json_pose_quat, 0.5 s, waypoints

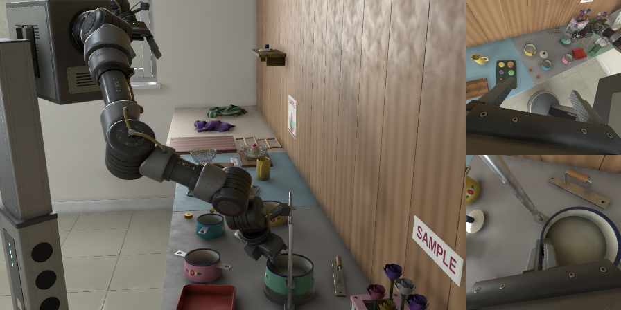R 268 -673 60, 56 11 -82, 3 -99 -11, 6. L 323 -10 531, 10 -61 -78, -96 -27 8, 110. Base. Camera -499 -1435 659, 62 74 -28, 76 -65 -2
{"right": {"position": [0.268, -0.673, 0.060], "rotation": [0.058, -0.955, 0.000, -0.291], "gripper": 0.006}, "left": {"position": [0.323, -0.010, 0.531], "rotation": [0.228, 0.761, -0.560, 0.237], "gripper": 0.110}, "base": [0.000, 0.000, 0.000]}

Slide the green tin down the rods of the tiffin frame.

{"right": {"position": [0.268, -0.672, 0.043], "rotation": [0.055, -0.955, 0.000, -0.291], "gripper": 0.000}, "left": {"position": [0.323, -0.010, 0.532], "rotation": [0.229, 0.760, -0.560, 0.237]}}
